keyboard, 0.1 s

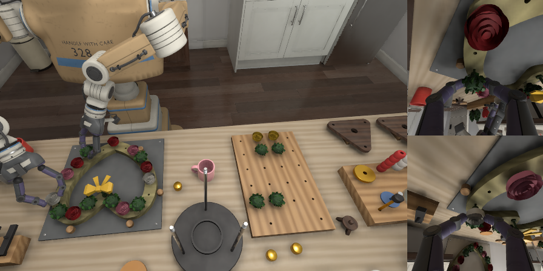R -451 587 234, 36 83 -42, 76 0 65, 30, tips 0 -23 145, 0 23 146. L -402 591 397, -39 83 -40, 71 0 -70, 30, tips 0 22 145, 0 -25 146. Base. Camera 655, -1 79 62, 100 1 0

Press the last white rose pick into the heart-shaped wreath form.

R> d1 f4 x15 L> d1 f4 x15
